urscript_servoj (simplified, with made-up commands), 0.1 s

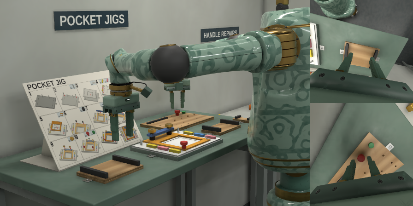R joints 86 53 -97 49 122 -89 -99, 542 -521 59, 0 0 -100, -85 -52 0, 35. L joints 91 50 -92 99 118 -103 61, 487 264 126, 0 0 -100, 35 94 0, 50. Torso joints 360. Base. Camera -39 1518 479, 31 -93 -19, -95 -32 -2
right: servoj([1.5023, 0.9164, -1.6943, 0.8471, 2.1278, -1.5610, -1.7366])
right: rq_move(174)
left: servoj([1.5898, 0.8776, -1.5996, 1.7358, 2.0648, -1.7949, 1.0609])
left: rq_move(139)
set_torso([0.360])
set_base([0.000, 0.000, 0.0000])

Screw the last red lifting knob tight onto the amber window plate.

right: servoj([1.5024, 0.9144, -1.6940, 0.8456, 2.1282, -1.5624, -1.7356])
set_base([0.000, 0.000, 0.0001])
